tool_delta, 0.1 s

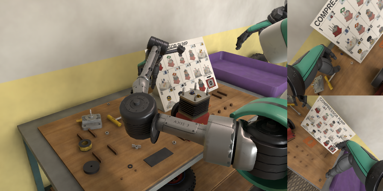R 478 292 1018, -1 100 0, -77 -1 64, 96, tips 15 -12 123, 21 106 124, 4 106 125, -13 107 122, -28 104 102. L 35 419 926, 0 100 -1, 29 -1 -96, 14, tips 15 -26 124, 15 -67 126, 6 -44 74, -10 -41 66, -22 -39 60. Base. Camera 578, 0 46 89, 100 -1 0

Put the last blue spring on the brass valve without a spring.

R499500500500500500500t500500501i500500500m500501500r500500500 L485462533500499497499t500500500i500500500m500500500r500500500l501500500 B500500500
